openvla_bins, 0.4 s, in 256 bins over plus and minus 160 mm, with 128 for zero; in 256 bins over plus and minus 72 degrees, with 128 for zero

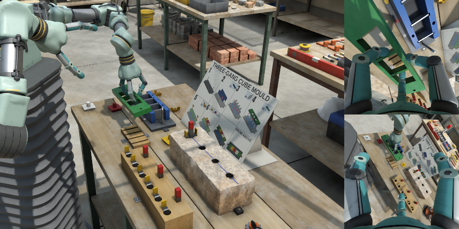R -281 -190 1087, 38 15 91, 89 21 -40, 142, tips 0 -82 147, 71 41 147, -71 41 147. L -154 -78 1556, 15 86 48, 89 -34 32, 49, tips 0 17 143, 35 -18 146, -35 -19 146. Base. Camera 831, 0 -87 -49

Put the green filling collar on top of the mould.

128 128 128 128 128 128 255 128 128 128 128 128 128 128 128 128 167 93 173 128 121 141 61 128 130 129 128 127 127 129 128 127 128 128 128
